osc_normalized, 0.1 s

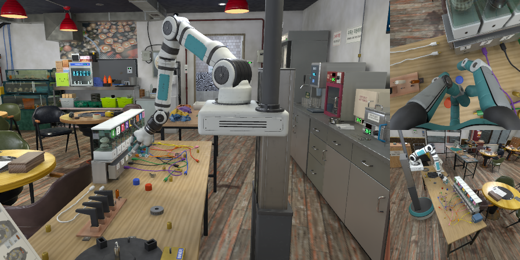R 557 -278 997, 66 -8 -75, -70 -42 -57, 39, tips 0 28 100, 20 -6 147, 16 22 108, -16 22 109, -20 -6 146. Base. Camera 64 1145 1418, 12 -97 -21, -99 -12 -1

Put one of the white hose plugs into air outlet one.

[0.010, 0.027, -0.001, -0.022, -0.007, 0.116, 0.51, 0.000, 0.000, 0.000, 0.000, 0.000, 0.000, 0.000, 0.000, 0.000, 0.000, 0.000, 0.000, 0.000, 0.000, 0.000, 0.000, 0.000, 0.000]
